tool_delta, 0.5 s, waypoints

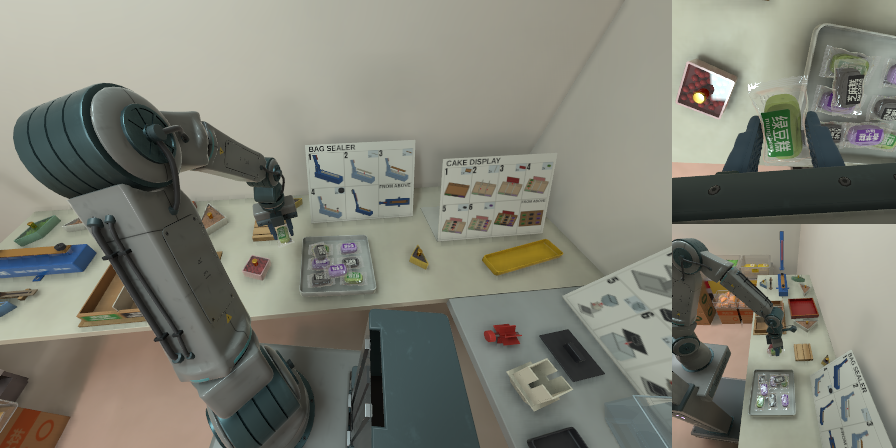R -160 563 508, 7 100 2, 95 -7 29, 37. Base. Head -86 46. Camera 723, 0 72 70, 100 0 0

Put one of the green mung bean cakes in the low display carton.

R525355489496504458499 B500500500
